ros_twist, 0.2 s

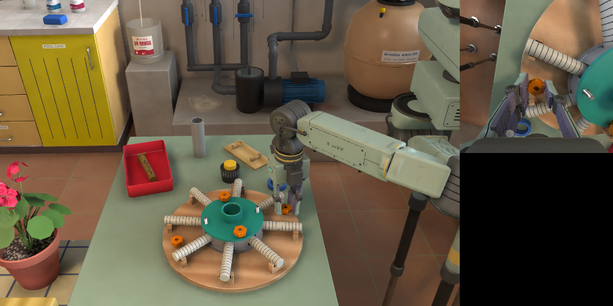R 542 112 62, 0 0 -100, 94 34 0, 26. Base. Camera 626 929 775, 5 -83 -56, -100 -4 -2

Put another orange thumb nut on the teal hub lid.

twist: {linear: {x: 0.004, y: 0.003, z: 0.129}, angular: {x: 0.00, y: -0.01, z: 0.28}}
gripper: {position: 0.022}
cmd_vel: {linear: {x: 0.000, y: 0.000}, angular: {z: 0.00}}
